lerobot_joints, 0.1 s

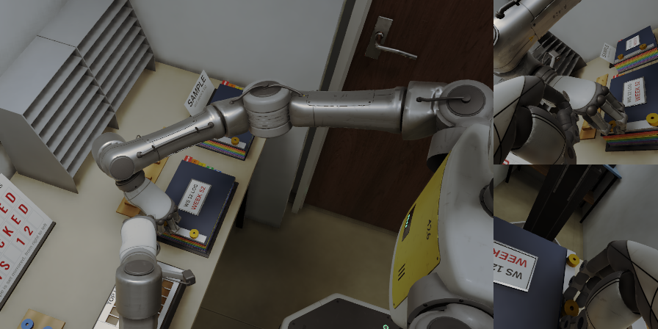R joints 72 13 -61 51 102 -102 -112, 636 -10 67, 0 0 -100, -95 31 0, 18, tips 16 33 134, 26 68 135, 7 67 135, -11 44 71. L joints 82 62 -110 106 -12 -1 98, 618 90 160, 13 -23 -96, -49 83 -27, 0, tips 25 -68 94, 24 -57 110, 6 -43 69, -11 -41 63. Torso joints 777. Base. Camera 346 483 1128, 12 -56 -82, -95 -31 8
{"right_j1.pos": 72.0, "right_j2.pos": 13.4, "right_j3.pos": -61.4, "right_j4.pos": 50.7, "right_j5.pos": 102.4, "right_j6.pos": -101.9, "right_j7.pos": -111.7, "right_grip.pos": 17, "right_thumb_x.pos": 15.7, "right_thumb_y.pos": 33.3, "right_thumb_z.pos": 134.1, "right_index_x.pos": 26.1, "right_index_y.pos": 67.7, "right_index_z.pos": 135.0, "right_middle_x.pos": 7.0, "right_middle_y.pos": 67.2, "right_middle_z.pos": 134.9, "right_ring_x.pos": -10.6, "right_ring_y.pos": 43.5, "right_ring_z.pos": 71.0, "left_j1.pos": 82.2, "left_j2.pos": 61.8, "left_j3.pos": -109.5, "left_j4.pos": 106.4, "left_j5.pos": -12.1, "left_j6.pos": -0.9, "left_j7.pos": 98.4, "left_grip.pos": 0, "left_thumb_x.pos": 25.2, "left_thumb_y.pos": -68.4, "left_thumb_z.pos": 94.2, "left_index_x.pos": 23.8, "left_index_y.pos": -57.4, "left_index_z.pos": 110.0, "left_middle_x.pos": 5.8, "left_middle_y.pos": -43.2, "left_middle_z.pos": 69.0, "left_ring_x.pos": -10.9, "left_ring_y.pos": -41.1, "left_ring_z.pos": 63.0, "t1.pos": 776.5, "forward.pos": 0.0, "left.pos": 0.0, "turn_left.pos": 0.0}

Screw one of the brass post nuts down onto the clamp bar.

{"right_j1.pos": 71.9, "right_j2.pos": 13.4, "right_j3.pos": -61.4, "right_j4.pos": 50.8, "right_j5.pos": 102.4, "right_j6.pos": -101.9, "right_j7.pos": -111.7, "right_grip.pos": 16, "right_thumb_x.pos": 15.7, "right_thumb_y.pos": 34.4, "right_thumb_z.pos": 134.1, "right_index_x.pos": 25.1, "right_index_y.pos": 67.3, "right_index_z.pos": 135.0, "right_middle_x.pos": 6.0, "right_middle_y.pos": 66.8, "right_middle_z.pos": 134.9, "right_ring_x.pos": -10.6, "right_ring_y.pos": 43.4, "right_ring_z.pos": 71.0, "left_j1.pos": 82.1, "left_j2.pos": 61.8, "left_j3.pos": -109.5, "left_j4.pos": 106.4, "left_j5.pos": -12.1, "left_j6.pos": -0.9, "left_j7.pos": 98.4, "left_grip.pos": 0, "left_thumb_x.pos": 24.2, "left_thumb_y.pos": -66.2, "left_thumb_z.pos": 102.2, "left_index_x.pos": 23.0, "left_index_y.pos": -50.1, "left_index_z.pos": 75.4, "left_middle_x.pos": 5.9, "left_middle_y.pos": -43.1, "left_middle_z.pos": 69.3, "left_ring_x.pos": -10.9, "left_ring_y.pos": -41.1, "left_ring_z.pos": 63.0, "t1.pos": 776.5, "forward.pos": -0.1, "left.pos": -0.1, "turn_left.pos": 0.0}
